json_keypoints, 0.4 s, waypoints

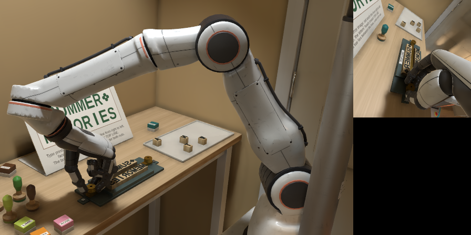R 490 241 37, 2 1 -100, -21 -98 -1, 14, tips 17 49 176, 35 84 177, 8 86 177, -14 58 83, -30 58 75. Base. Camera -209 731 571, 60 -71 -37, -75 -66 5
{"arm": {"points": [487.9, 240.0, 157.4, 493.4, 257.7, 37.6, 486.2, 224.1, 37.2], "thumb": [17.0, 49.0, 175.5], "index": [35.4, 83.6, 177.0], "middle": [7.7, 85.7, 176.8], "ring": [-13.7, 57.9, 83.1], "little": [-30.4, 58.1, 75.1]}, "base": [0.0, 0.0, 0.000]}

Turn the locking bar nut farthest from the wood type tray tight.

{"arm": {"points": [489.3, 237.1, 157.1, 499.1, 242.2, 37.1, 480.7, 234.3, 37.0], "thumb": [23.6, 60.9, 172.9], "index": [32.4, 82.6, 176.0], "middle": [9.0, 80.4, 174.8], "ring": [-14.7, 60.1, 80.0], "little": [-30.4, 59.1, 72.1]}, "base": [0.0, -0.1, 0.000]}
